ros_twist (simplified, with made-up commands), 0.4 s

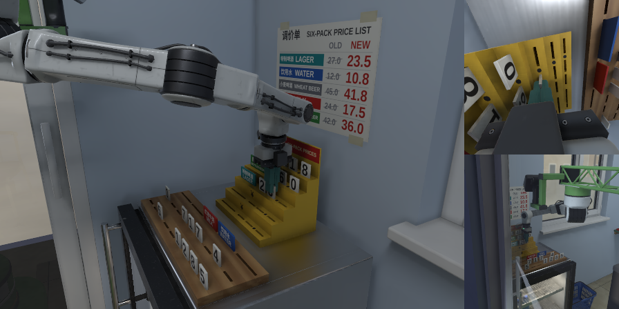R 930 0 121, 0 2 -100, -100 -6 0, 4. Base. Camera 490 -752 492, 37 88 -30, 92 -40 -1

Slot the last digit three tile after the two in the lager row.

twist: {linear: {x: 0.000, y: 0.000, z: 0.000}, angular: {x: 0.00, y: 0.00, z: 0.00}}
gripper: {position: 0.019}
cmd_vel: {linear: {x: 0.000, y: 0.000}, angular: {z: 0.000}}
